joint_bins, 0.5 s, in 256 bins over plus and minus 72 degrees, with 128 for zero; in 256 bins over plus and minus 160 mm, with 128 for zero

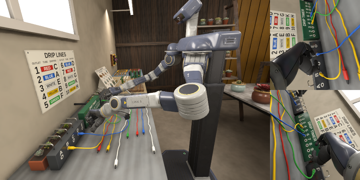R joints 52 54 -97 88 -4 -15 27, 625 -107 86, 72 2 -69, 46 74 50, 9, tips 17 29 107, 18 64 108, 6 43 74, -10 40 66, -21 39 60. L joints 62 74 -102 85 57 -23 -36, 626 287 78, 61 32 -73, -49 87 -2, 9, tips 17 -30 107, 18 -64 108, 7 -43 74, -10 -40 66, -21 -39 60. Torso joints 561. Base. Camera 366 846 458, 3 -95 -30, -100 -2 -4

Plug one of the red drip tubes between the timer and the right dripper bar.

136 115 133 141 115 91 131 26 128 128 128 128 128 128 128 128 128 128 128 128 128 128 128 135 96 148 142 68 96 166 23 128 128 128 128 128 128 128 128 128 128 128 128 128 128 128 128 128 128 128
